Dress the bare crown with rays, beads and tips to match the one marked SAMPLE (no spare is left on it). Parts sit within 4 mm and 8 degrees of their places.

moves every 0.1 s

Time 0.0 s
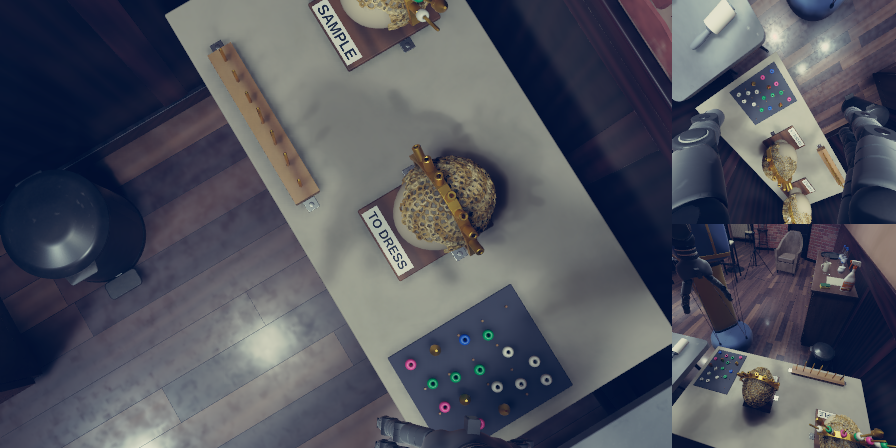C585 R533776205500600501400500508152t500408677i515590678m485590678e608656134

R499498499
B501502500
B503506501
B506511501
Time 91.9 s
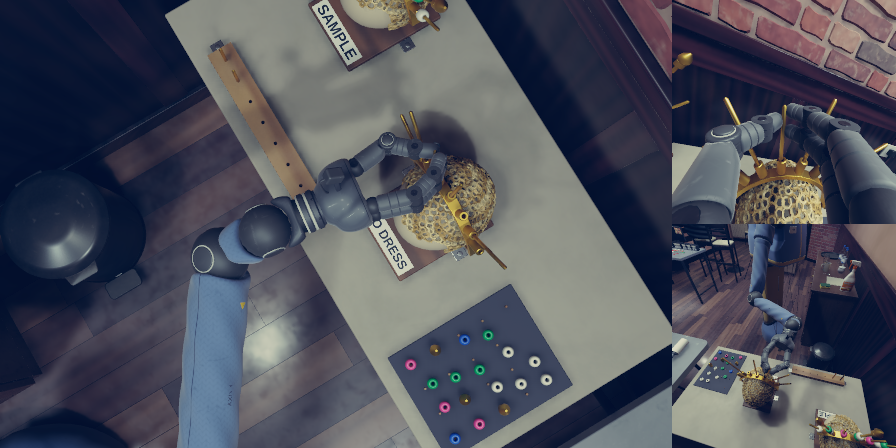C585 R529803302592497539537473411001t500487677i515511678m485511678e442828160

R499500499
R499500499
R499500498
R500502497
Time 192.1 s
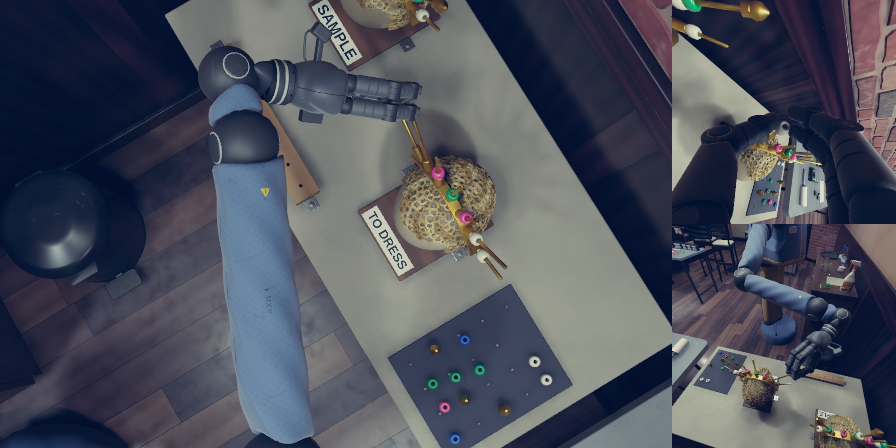C585 R519796323590544500540418459008t500483676i515512677m485516678e476770193

R501503495m500491497
R501503495
R501502496
R500501497t500505498m500492497
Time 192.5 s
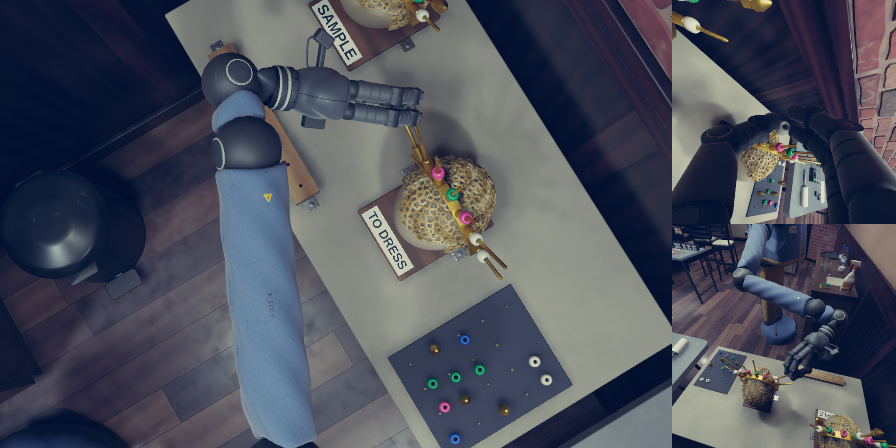C585 R519798322590543500540418459008t500483676i515512677m485517678e477770192

hold
R499498498
hold
hold
hold
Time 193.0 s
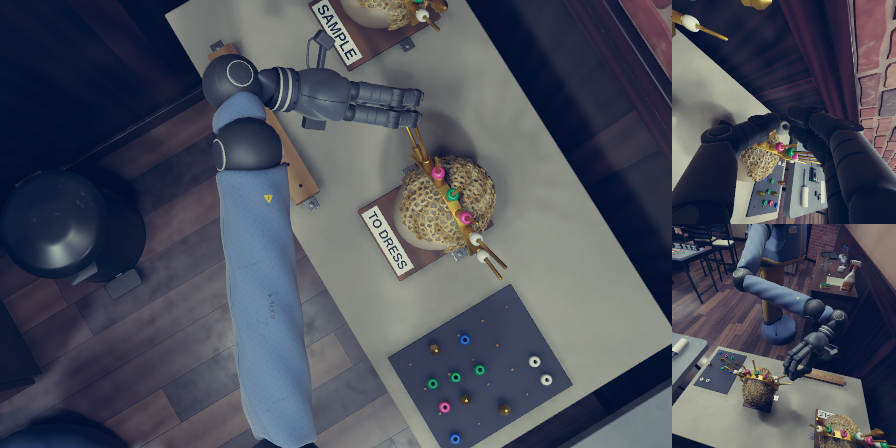C585 R520798321590544500540418459008t500483676i515512677m485517678e477771191

hold
R502506494
R505515489
R507521485
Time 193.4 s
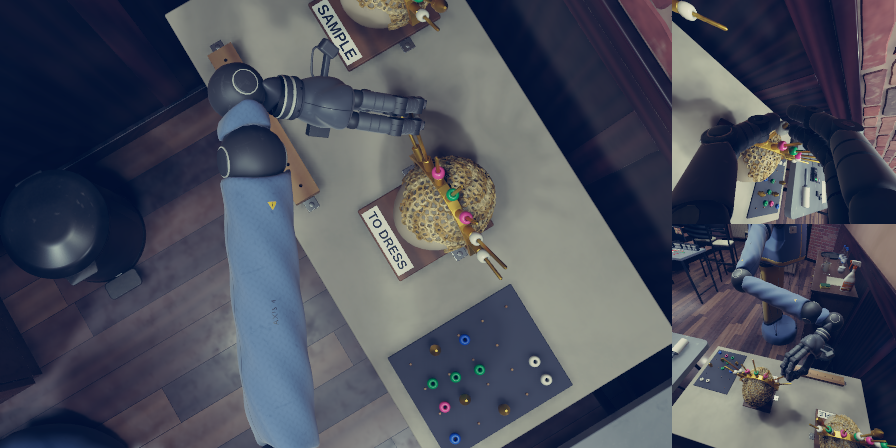C585 R521803319590543500540418459008t500483676i515512677m485517678e478772189

R507521484
R507521484
R507521485
R506518487
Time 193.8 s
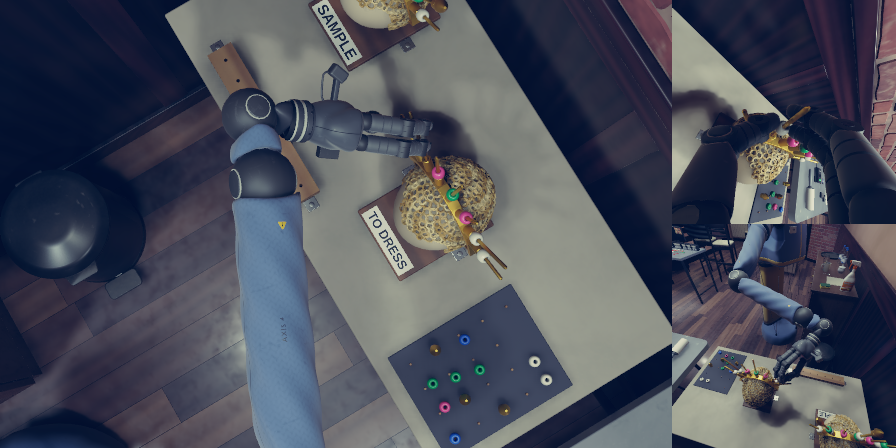C585 R524811314590543500540418459008t500483676i515512677m485517678e480774183

R505512490
R502505494
hold
hold
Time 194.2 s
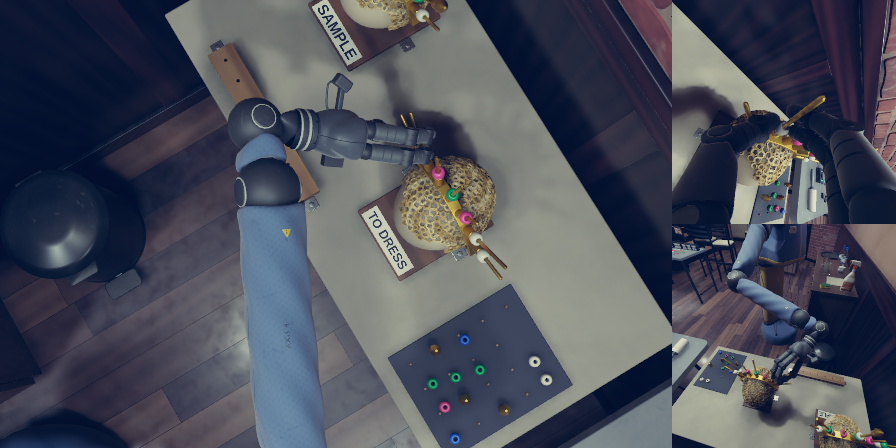C585 R526815311590543500540418459008t500483676i515512677m485517678e481775181

Rt500504499m500494498
Rt500501500m500498500
Rt500499500i500501500m500501500
Rt500498500i500503500m500502500
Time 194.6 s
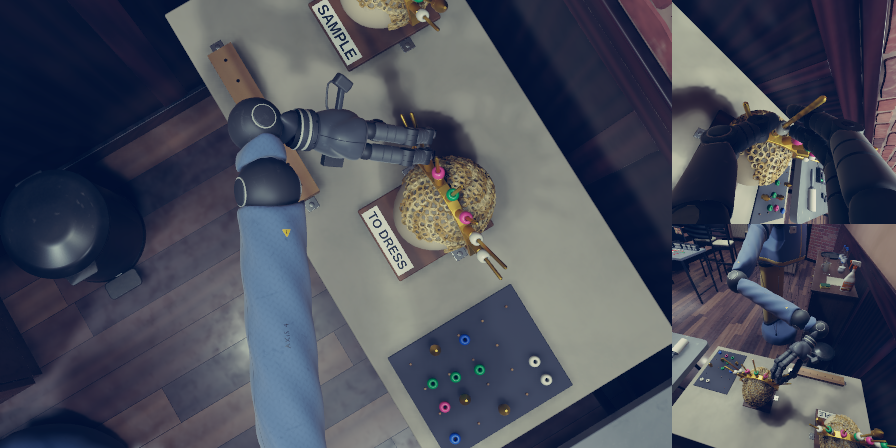C585 R526815311590544500540418459011t500482677i515513677m485518679e481775181

Rt500497499i500504500m500503499
Rt500496499i500505500m500504499
Rt500495500i500506501m500504500
Ri500506501m500503500
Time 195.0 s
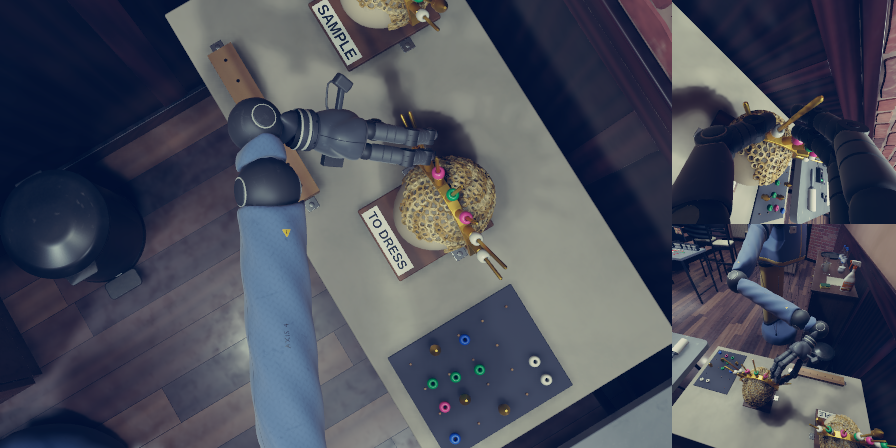C585 R526815311590544500540418459020t500477676i515519677m485522678e481775181

hold
Ri500503501
hold
hold
R489492492t500502500i500499500m500499500
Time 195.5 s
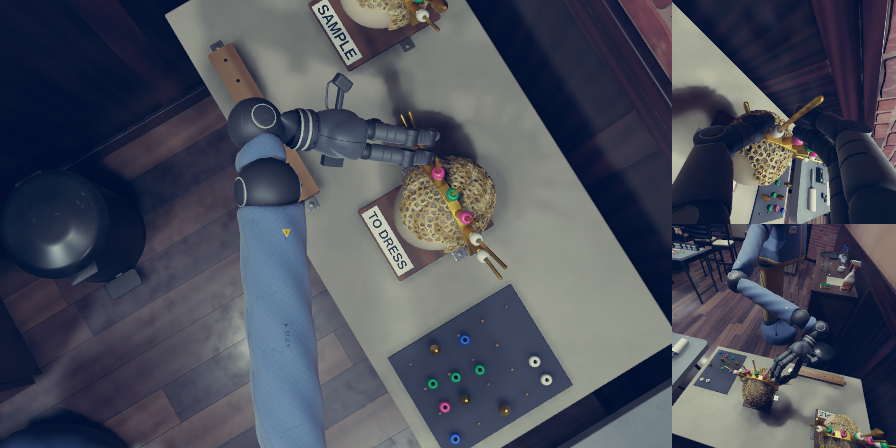C585 R525815311590544500540418459024t500476677i515522678m485523678e481775181

R479486486t500505499i500496499m500496499
R473483480t500502500i500498500m500498500
R475483475501502500500
R486490464503504501500i500501500
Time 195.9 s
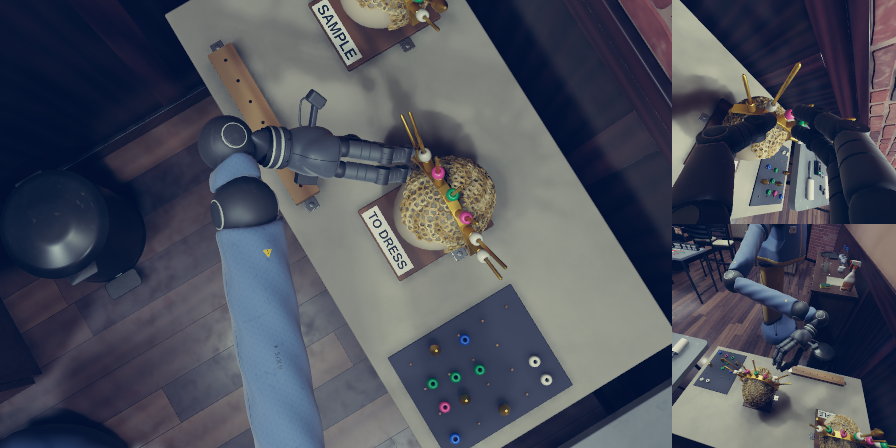C585 R516810304590544501540418458019t500479676i515520678m485521678e483776175

R499498454506507501500t500499500i500501500e510509467
R509505448508508501500
R513507447508509501500
R516507448508509501500
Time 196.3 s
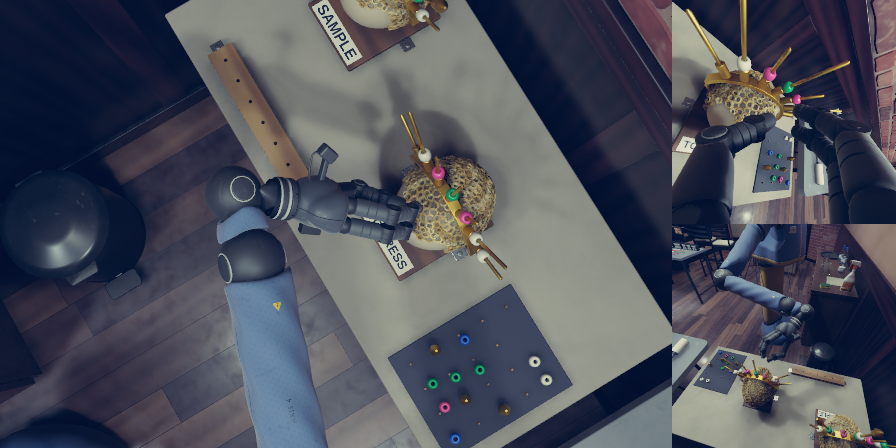C585 R519812282588546496537425445020t500478676i515521678m485521678e489778159

R518510450508509501500
R521512452508509501500
R523513454508509501500
R526516456509510501500
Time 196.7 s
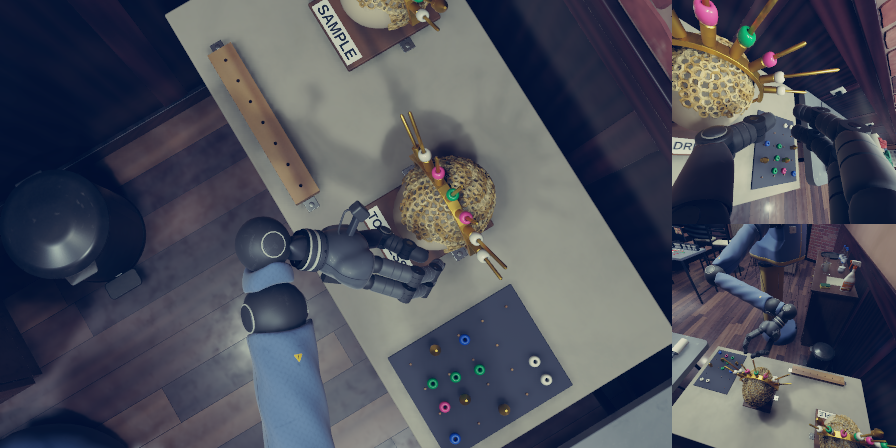C585 R528818262587549492531434432020t500478676i515521678m485521678e493777141

R528518458509510501500
R532520461509509501500
R534521463509509501500
R536523467509509501500
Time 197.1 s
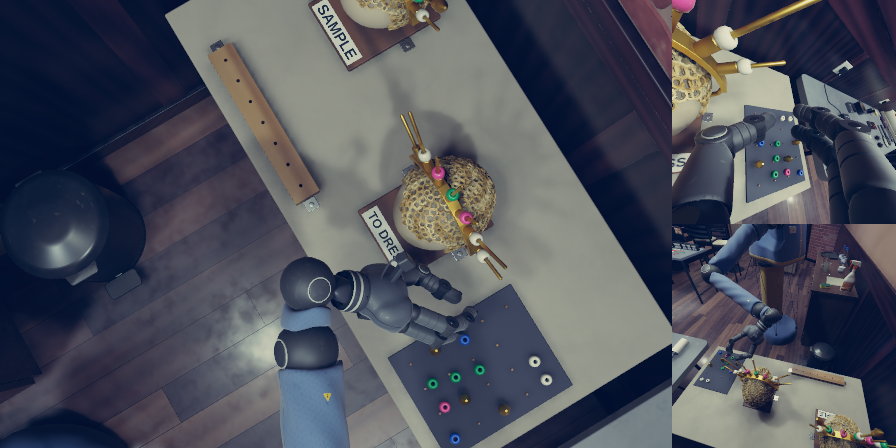C585 R542827246584553488523445420020t500478676i515521678m485521678e494780127

R537525470509509501500
R539526474508508501500
R540527477508508501500
R541527478508508501500
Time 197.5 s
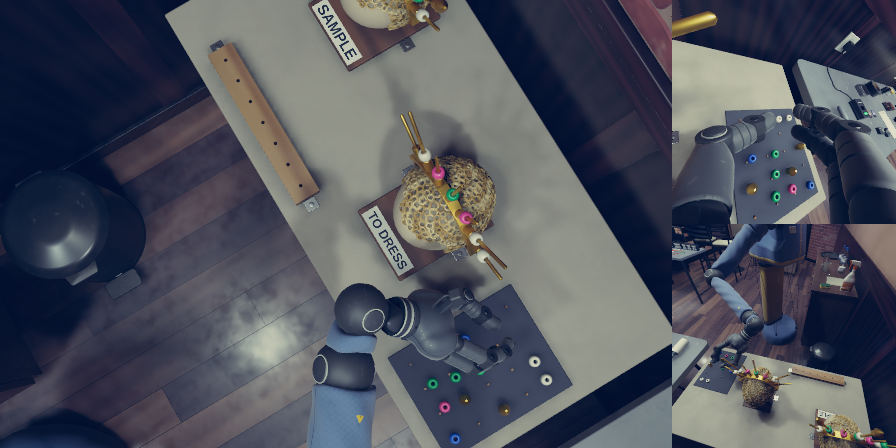C585 R559839236581557484514456412020t500478676i515521678m485521678e488789120

R541528479509508501500
R541528479509508501500
R540528480509507500500
R532530483507505500500
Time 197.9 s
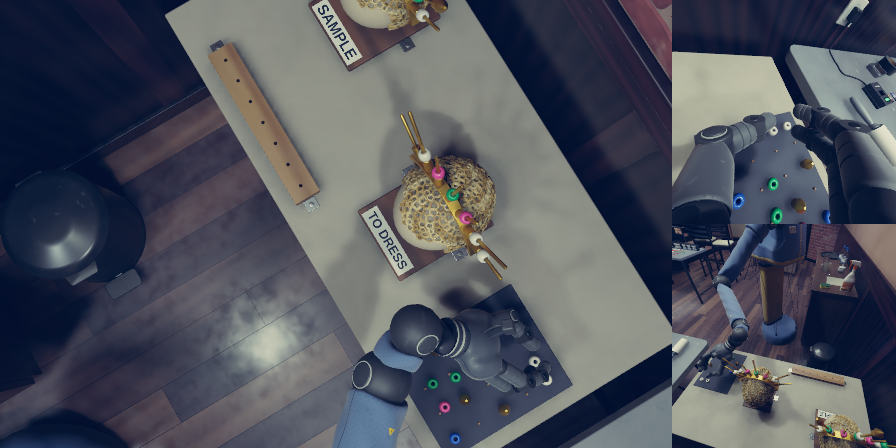C585 R576851228577561483505467406020t500478676i515521678m485521678e479802119

R523533487505504500500
R513530493
R505522498501501499500
R499511501
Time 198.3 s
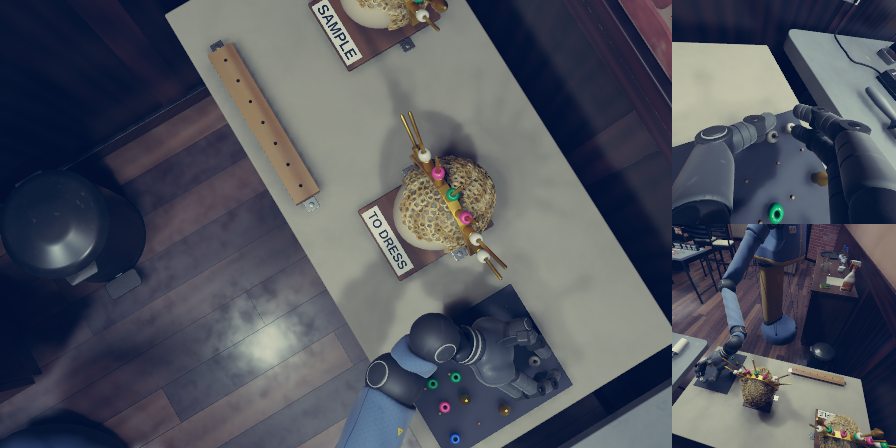C585 R582863225577562482501470405020t500478676i515521678m485521678e473809122

R498503501e496503503
Re498502502
R499498499
hold
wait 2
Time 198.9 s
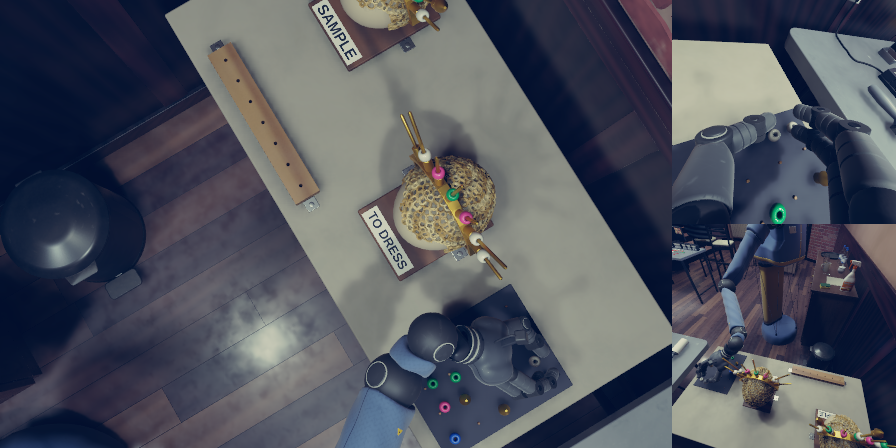C585 R581864225577561482501470405020t500478676i515521678m485521678e474809122

R498505500501499500500
R497512500
R497514500
R499510500
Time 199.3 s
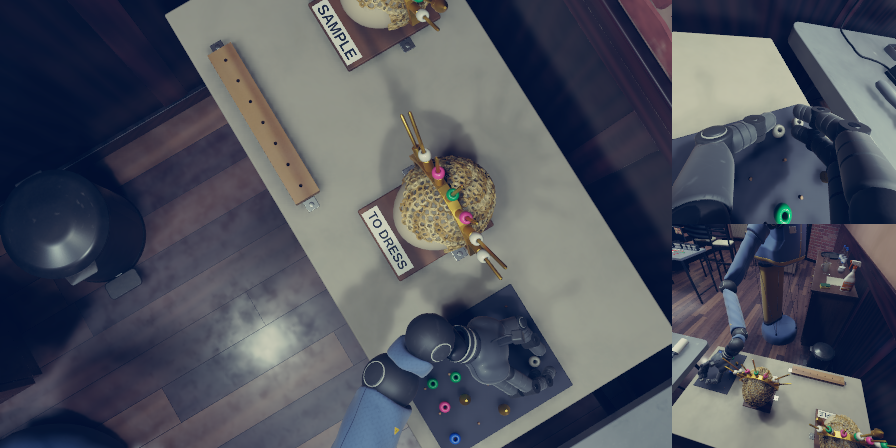C585 R581868226577562483502471404020t500478676i515521678m485521678e472811123

R499508499
R499507499
R499504499
hold
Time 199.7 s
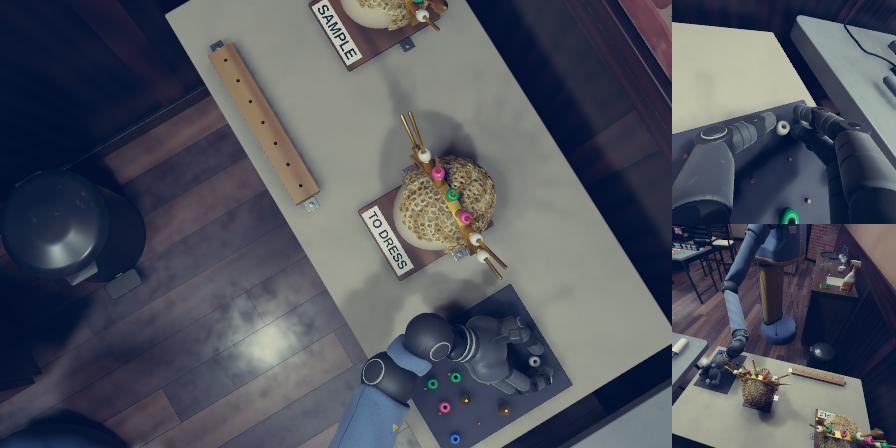C585 R581872226577562483502471404020t500478676i515521678m485521678e470812124

hold
Rt500503500i500496500m500496500
Rt500504500m500495500
Rt500504500i500495500m500495500
Rt500501500i500499500m500499500
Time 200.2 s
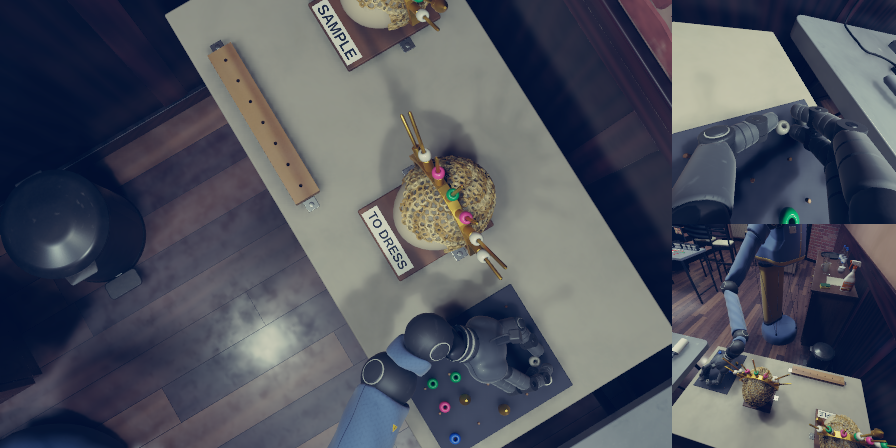C585 R581872226577562483502471404014t500481676i515517678m485518678e470812124

Rt500505498i500497499m500496498
Rt500509496i500494498m500493497
R499496499t500510496i500493497m500492497
R499484499t500510497i500494498m500491497
